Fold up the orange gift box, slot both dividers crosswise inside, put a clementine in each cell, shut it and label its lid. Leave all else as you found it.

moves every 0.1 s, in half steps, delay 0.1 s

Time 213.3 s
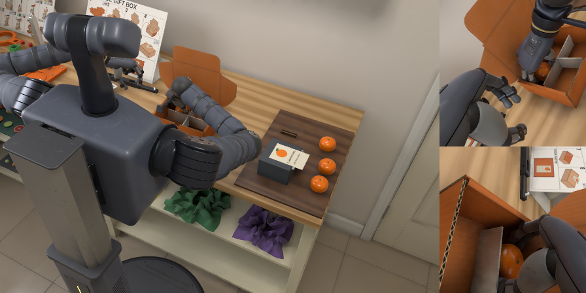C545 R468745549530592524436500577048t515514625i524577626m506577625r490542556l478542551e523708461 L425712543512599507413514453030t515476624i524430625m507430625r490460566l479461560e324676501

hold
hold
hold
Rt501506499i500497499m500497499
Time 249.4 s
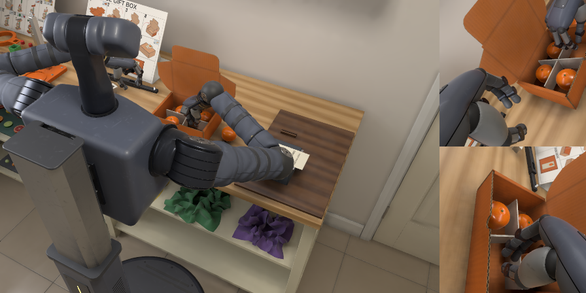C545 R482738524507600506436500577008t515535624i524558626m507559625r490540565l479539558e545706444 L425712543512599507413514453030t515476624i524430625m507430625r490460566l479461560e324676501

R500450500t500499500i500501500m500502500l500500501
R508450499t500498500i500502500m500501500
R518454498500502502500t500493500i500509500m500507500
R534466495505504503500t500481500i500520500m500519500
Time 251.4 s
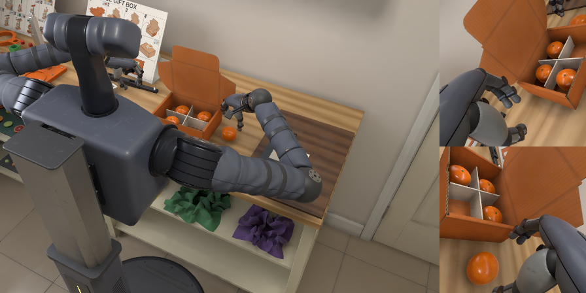C545 R516732520498598519446483582075t515502625i524592626m507592626r490540566l479539560e559702419 L425712543512599507413514453030t515476624i524430625m507430625r490460566l479461560e324676501

hold
hold
hold
R492532497
R485564494
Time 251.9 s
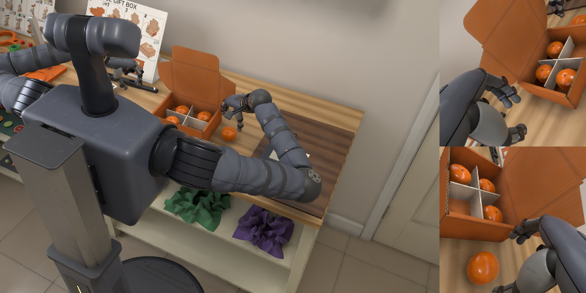C545 R516733521498598519446483582075t515502625i524592626m507592625r490540566l479539560e559702419 L425712543512599507413514453030t515476624i524430625m507430625r490460566l479461560e324676501

R488570498
R496554503
R500530502
R500510500
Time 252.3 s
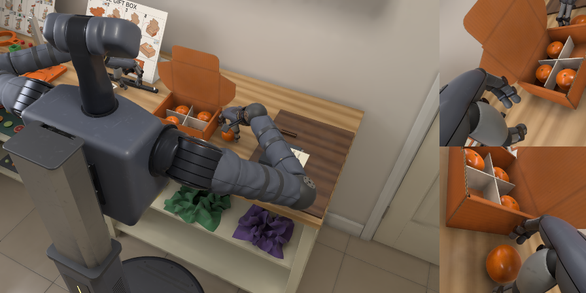C545 R514746520498598519446483582075t515502625i524592626m507592625r490540566l479539560e556708418 L425712543512599507413514453030t515476624i524430625m507430625r490460566l479461560e324676501

hold
hold
Rt500503500i500497500m500496500
Rt500504500m500495500
Ri500497500m500495500
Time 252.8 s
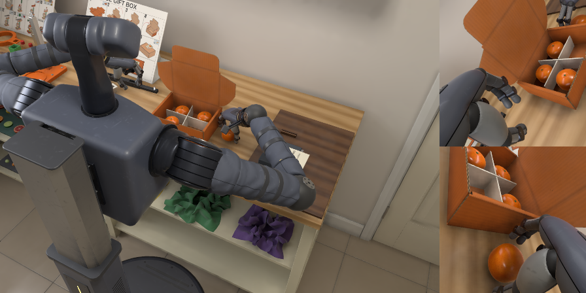C545 R514747520498598519446483582074t515502625i524591626m507591626r490540566l479539560e556708418 L425712543512599507413514453030t515476624i524430625m507430625r490460566l479461560e324676501

Rt500504500i500496500m500495500
Rm500495500
Rt500503500i500496500m500495500
Rt500504500i500496500m500495500
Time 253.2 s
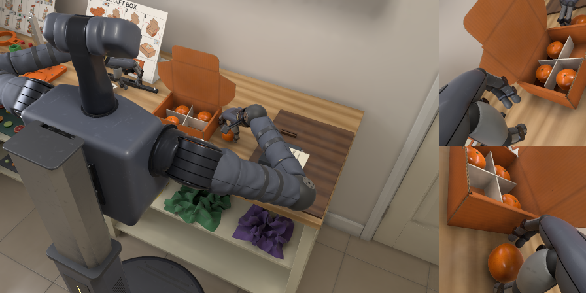C545 R514747520498598519446483582063t515507625i524586626m507584626r490540566l479539560e556708418 L425712543512599507413514453030t515476624i524430625m507430625r490460566l479461560e324676501

Ri500496500m500495500
Rt500503500i500496500m500494500
Rt500504500i500496500m500494500
Rt500499500i500495500m500499500
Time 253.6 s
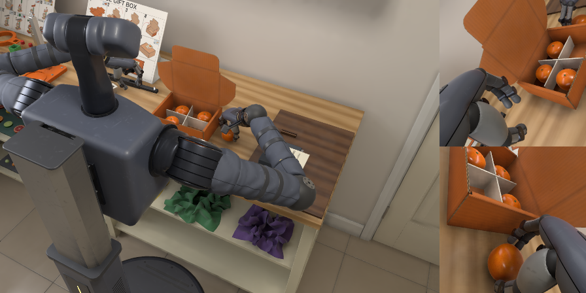C545 R514747520498598519446483582054t515510625i524582626m507578626r490540566l479539560e556708418 L425712543512599507413514453030t515476624i524430625m507430625r490460566l479461560e324676501

Ri500495500
Ri500494500
Rt500501500i500499500m500499500
Rt500507499i500498499m500496499
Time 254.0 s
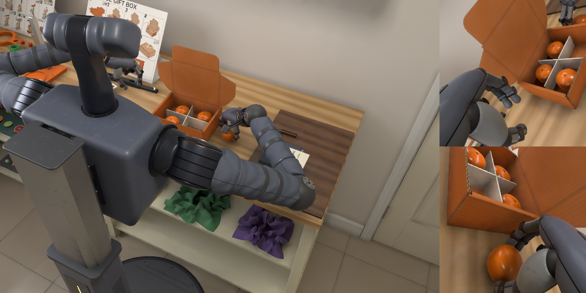C545 R514747520498598519446483582053t515509625i524576626m507577626r490540566l479539560e556708418 L425712543512599507413514453030t515476624i524430625m507430625r490460566l479461560e324676501

Rt501513499i500496499m500494498r500500497l500500498
Rt501515499i499494499m500494498l501500497
Rt501513499r500500497
Rt501514499i499492499m499492499r500500497l501501497
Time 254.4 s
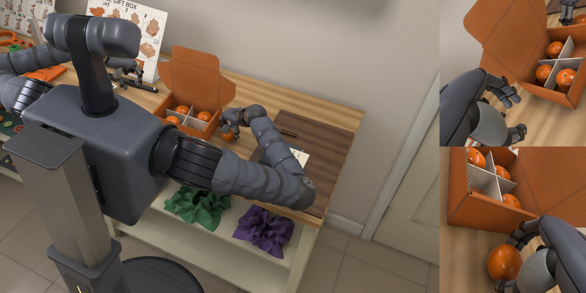C545 R514747520498598519446483582049t515512624i524576625m507575625r490540564l479539558e556708418 L425712543512599507413514453030t515476624i524430625m507430625r490460566l479461560e324676501

Rr500500497
Rr500500497l500500498
R500496500m500493498r500500497l500500498
R502476498
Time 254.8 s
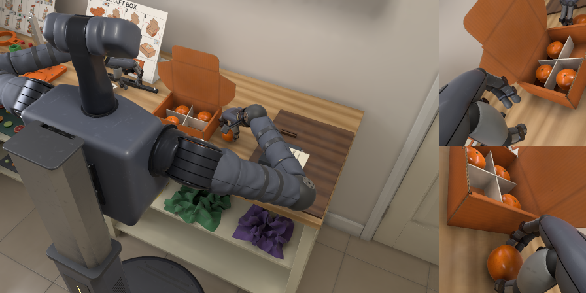C545 R514747520498598519446483582048t515512624i523575625m506574626r490540560l479540555e556708418 L425712543512599507413514453030t515476624i524430625m507430625r490460566l479461560e324676501

R501452496t500514499r500501498l500501498
R501434494
R499422494
R491416493r499501499l500501499
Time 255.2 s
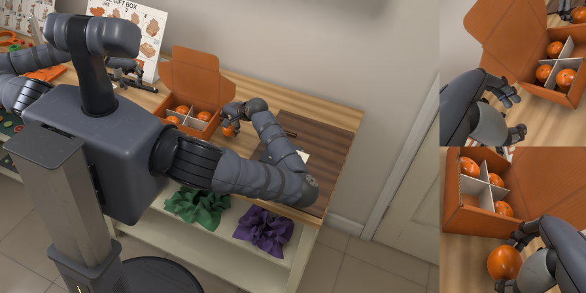C545 R514738519498598519446483582047t515512625i524574625m506574626r491541558l479540552e558705418 L425712543512599507413514453030t515476624i524430625m507430625r490460566l479461560e324676501

R479420497498498498500
R450448505493494495500e495478551
R421480515489492493500t500514498r500502499e479490571
R410498520489490491500
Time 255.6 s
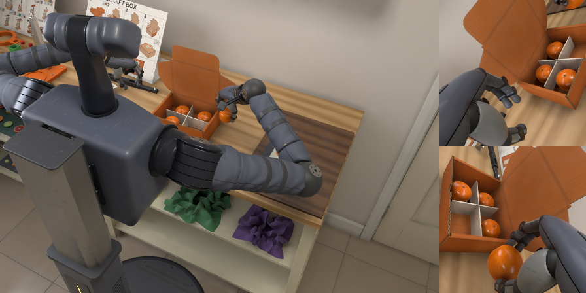C545 R508722519499599517444485581047t515512625i524574625m506574626r490541557l478541551e559699424 L426712543512599507413514453030t515476624i524430625m507430625r490460566l479461560e324676501

R408506521489490491500
R410508518489490491500
R415506516489490491500
R449502509
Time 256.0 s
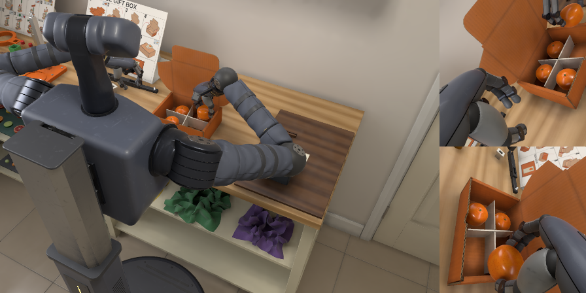C545 R489723523505600508437497578047t515512624i524574625m506574626r490543556l478541551e550700442 L425712543512599507413514453030t515476624i524430625m507430625r490460566l479461560e324676501

R482500502
hold
hold
hold
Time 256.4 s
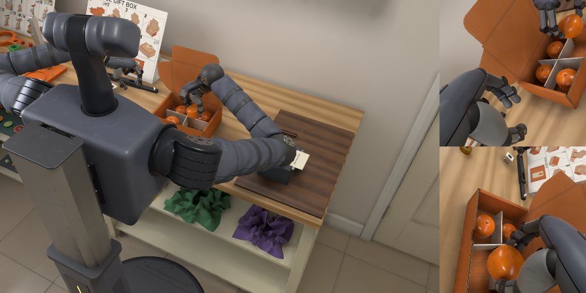C545 R482723524507600506435500576047t515512624i524574625m506574626r490543556l478541551e546699448 L425712543512599507413514453030t515476624i524430625m507430625r490460566l479461560e324676501

L498500500
R500514500
R502542500
R504562499
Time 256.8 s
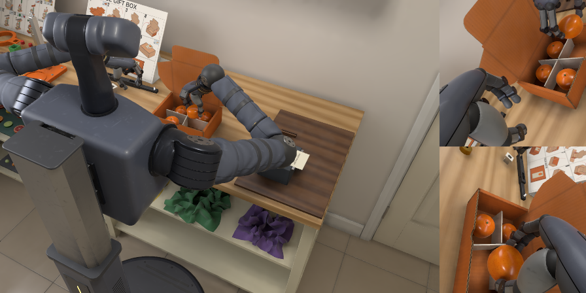C545 R482725524507600506435500576047t515512624i524574625m506574626r490543556l478541551e546700447 L425712543512599507413514453030t515476624i524430625m507430625r490460566l479461560e324676501

R502564498
R502556498
R500546500
R500538500
